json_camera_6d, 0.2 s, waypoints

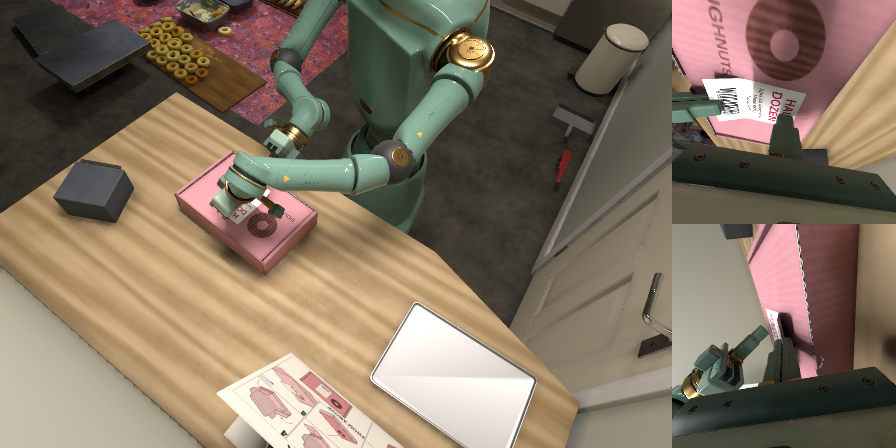R -185 -102 977, -60 80 -6, 17 20 96, 0. L -241 -43 925, -41 22 89, -62 65 -45, 0. Base. Camera 873, 8 -52 -85
{"right": {"position": [-0.185, -0.102, 0.977], "rotation": [-0.783, -0.565, 0.259, 0.172, 0.204, 0.964], "gripper": 0.000}, "left": {"position": [-0.241, -0.043, 0.925], "rotation": [0.676, 0.726, 0.126, -0.615, 0.650, -0.447], "gripper": 0.000}, "base": [0.000, 0.000, 0.000]}

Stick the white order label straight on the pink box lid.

{"right": {"position": [-0.185, -0.102, 0.977], "rotation": [-0.783, -0.565, 0.260, 0.172, 0.204, 0.964], "gripper": 0.000}, "left": {"position": [-0.242, -0.039, 0.932], "rotation": [0.675, 0.727, 0.128, -0.614, 0.649, -0.450], "gripper": 0.000}, "base": [0.000, 0.000, 0.000]}
